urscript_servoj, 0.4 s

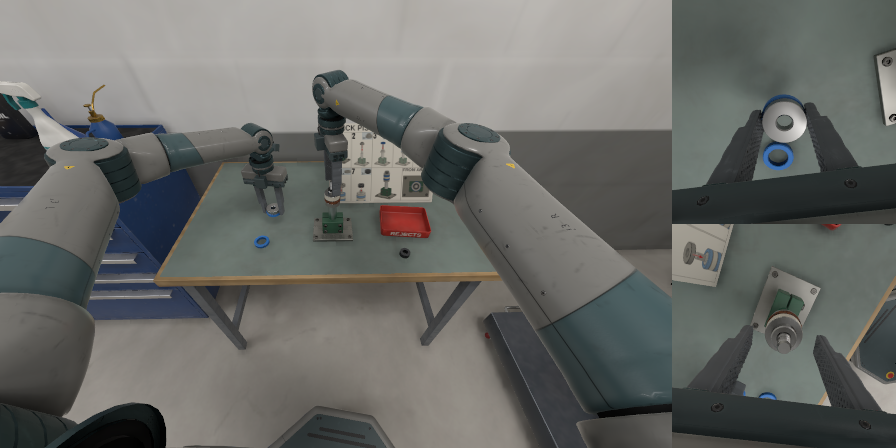R joints 92 -10 -84 42 -93 95 -62, 725 110 986, 0 0 -100, -91 -40 0, 72. L joints 88 38 -100 72 92 -79 34, 722 320 856, -1 0 -100, -1 -100 0, 49. Torso joints 690. Base. Head 8 45. Camera 137 16 1417, 69 10 -71, 14 -99 0
servoj([1.5984, -0.1669, -1.4633, 0.7385, -1.6301, 1.6591, -1.0821]) # right
rq_move(111) # right
servoj([1.5307, 0.6610, -1.7481, 1.2597, 1.6042, -1.3701, 0.5929]) # left
rq_move(157) # left
set_torso([0.690])
set_base([0.000, 0.000, 0.0000])
set_head([0.1438, 0.7884])

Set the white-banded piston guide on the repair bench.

servoj([1.5519, -0.1663, -1.4849, 0.7512, -1.6516, 1.6125, -1.0710]) # right
servoj([1.4687, 0.6584, -1.7465, 1.2272, 1.5719, -1.3183, 0.5708]) # left
rq_move(182) # left
set_base([0.000, 0.000, 0.0002])
set_head([0.1436, 0.7873])
